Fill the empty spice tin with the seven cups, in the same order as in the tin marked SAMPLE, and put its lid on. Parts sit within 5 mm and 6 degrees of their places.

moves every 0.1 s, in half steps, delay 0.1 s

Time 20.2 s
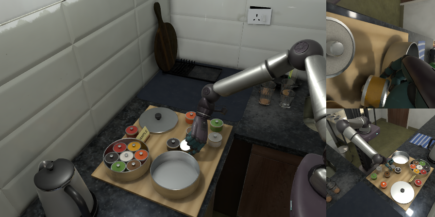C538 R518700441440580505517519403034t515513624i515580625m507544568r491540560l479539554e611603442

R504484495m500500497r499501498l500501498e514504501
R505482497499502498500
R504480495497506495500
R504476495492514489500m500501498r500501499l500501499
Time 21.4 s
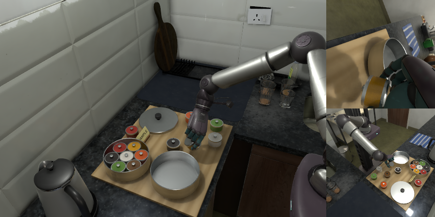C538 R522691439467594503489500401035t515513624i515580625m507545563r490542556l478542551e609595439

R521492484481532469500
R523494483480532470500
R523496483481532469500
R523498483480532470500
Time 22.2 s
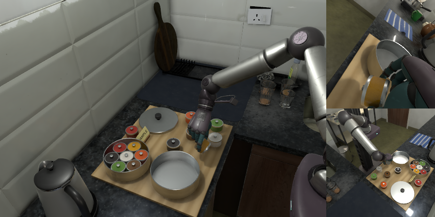C538 R531690433501599487451489413035t515513624i515580625m507545563r490543556l478542551e605590436

R522508486481532467500
R519512488481532469500
R515518490481532469500
R512520493480532470500
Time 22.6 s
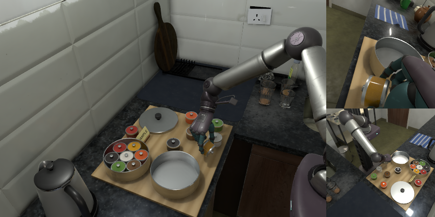C538 R535692431515595474434490425035t515513624i515580625m507545563r490543556l478542551e603590436

R508524498480530470500
R504524500482530471500
R502524499483528473500
R500522500486522478500t500512499
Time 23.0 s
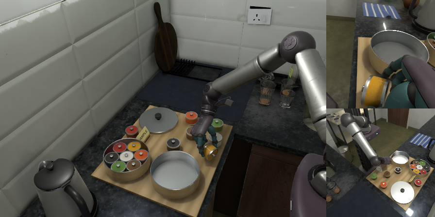C538 R536696430526588460421496439035t515513624i515580625m507545563r490543556l478542551e600593437

R500520500490516485500
R500516500
R502514499
R502512499
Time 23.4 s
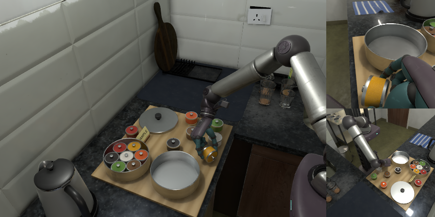C538 R536699430529583453415500447035t515513624i515580625m507545563r490543556l478542551e597597439

hold
R502504499
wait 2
Rt500508499i501492499
Rt500502500i500498500
Rt500498500i500502500
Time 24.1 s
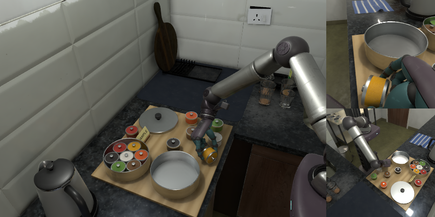C538 R536700430529583453415500447035t515512624i515580625m507545563r490543556l478542551e597598439

Rt500496500i500504500
R501500497t500494500i500507500m500500501r500500501l500500501
Rm500499505r500500503l500498504
Rt500497500i500503500m500498507r500499503l500499503
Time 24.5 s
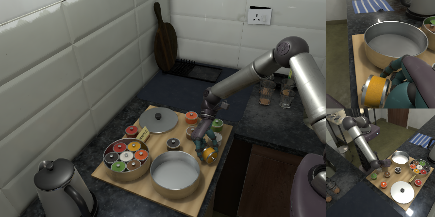C538 R536701430529583453415500447043t515508624i515586625m507544563r490542556l478542551e597598439

Rm500499507r500498507l501498505
Rm500500506r500499504l500500503
Rm500501504r500500504l500500503
R502496499503500501500t500501500r500500502l500500502
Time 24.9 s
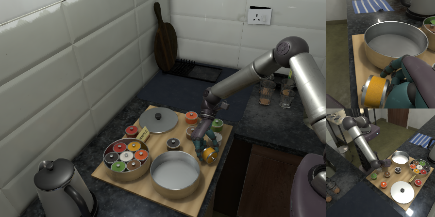C538 R536701430529583453415500447045t515506624i515587625m507543572r490541562l478540556e597598439

R502494499509498504500m500500501
R502490499519496510500m500500501r500500502
R503488496530496518500r500500502l501500501
R504486495537498523500
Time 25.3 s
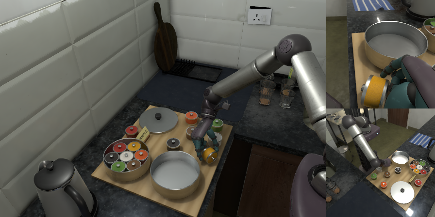C538 R536700430527587458416500446044t515506624i515587625m507543574r490541565l478540558e598596438

R505486493541498526500r500499501
R507490492541500526500l500499501
R507492487541500526500
R507496487541500526500
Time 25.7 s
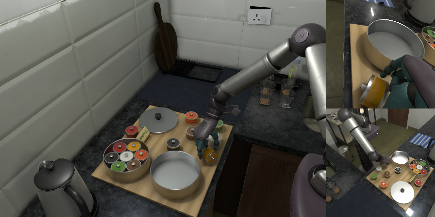C538 R537699430514597480416500445044t515506624i515587625m507544574r490540566l479539559e605586434

R507496487541500526500
R508498489542500528500
R510498488542500528500
R509500486542500528500
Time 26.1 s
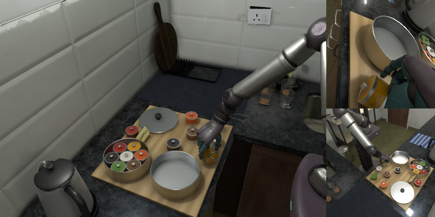C538 R537698430500600500416500445044t515506624i515587625m507544574r490540566l479539559e614581431

R509500486541500526500
R507502487541500526500
R508502489541500526500
R508504489541500526500
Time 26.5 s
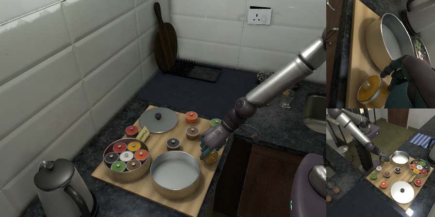C538 R538699429483595526416500445044t515506624i515587625m507544574r490540566l479539559e625582430

R508504489542500528500
R508506489542500528500
R506508490542500528500
R503510494541500526500
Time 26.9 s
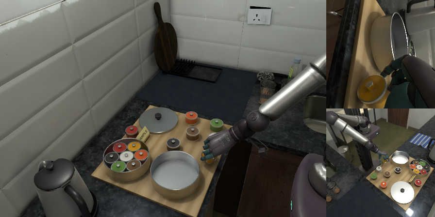C538 R538699428469582547416500445044t515506624i515587625m507544574r490540566l479539559e638593434

R502510495537500523500e557604518
R502508495534500521500
R503506496525500516500
R501508497517500511500
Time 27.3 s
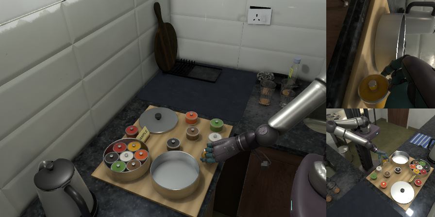C538 R538700428459566563416500445044t515506624i515587625m507544573r490540566l479539559e647609437

R500508500510500506500
Rm499500502
hold
Rm499500503
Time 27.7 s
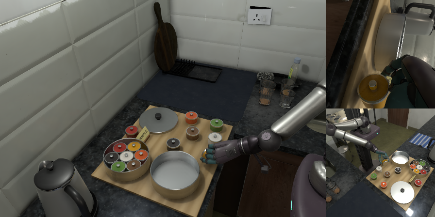C538 R538699428456560567416500445044t515506624i515587625m506543572r490540566l479539559e651616437

hold
Rt500502500i500498500m500500503
R504506498t500504500i500495500m501500502
R507506496t500504500
R507506496t500504500i500495500
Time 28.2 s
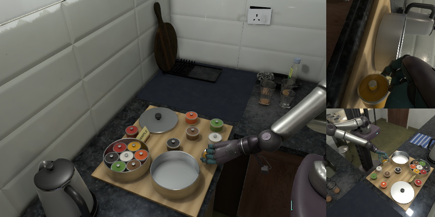C538 R538699427456560567416500445041t515508624i515585625m506543573r490540566l479539559e651616437

Rt500504500i500495500
Rt500504500i500495500
Rt500499500i501500500
Rt501503500i501496500m500500501r500500499
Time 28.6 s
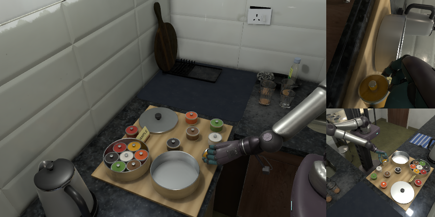C538 R539699427456560567416500445036t515511624i515582626m506543573r490540566l479539559e651616437

Rt501508499i501491499m500500498r500500497l500501498
Rt501511499i501487499m500500497l501500497
Rm500500497r500500497l501501497
Rt500512499i501487499m500500497r500500497l501501497
R502502499m500500497r500500497
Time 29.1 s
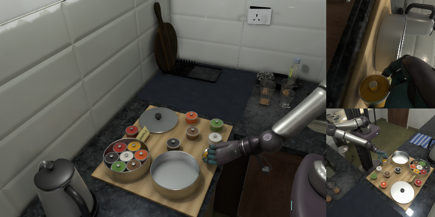C538 R539700427456560567416500445034t515512624i515580625m506543570r491540563l479540556e651617437

R502498499m500500497r500500497l500500498
R499496498t501512499m500500497r500500497l500500498
R500494500
R497492499496500497500m500500497r499501498l500501498
